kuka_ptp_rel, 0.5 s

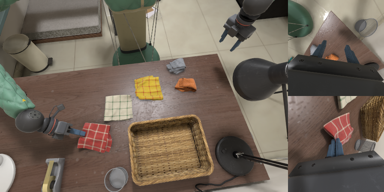R joints 79 66 -97 94 -59 44 -148, 816 -391 46, 26 62 -74, 29 68 67, 3. L joints 115 74 -120 129 92 -81 -16, 579 383 183, 0 0 -100, 93 37 0, 60. Torso joints 586. Base. Camera 989 -123 740, -39 8 -92, 22 97 -1

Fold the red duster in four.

R: PTP_REL {A1 -2.25, A2 0.54, A3 -0.23, A4 -0.99, A5 4.53, A6 -2.78, A7 -5.77}
R: GRIP(0.0)
L: PTP_REL {A1 0.11, A2 0.01, A3 0.08, A4 0.01, A5 0.13, A6 -0.13, A7 -0.02}
SET_torso({t1 -1.5})
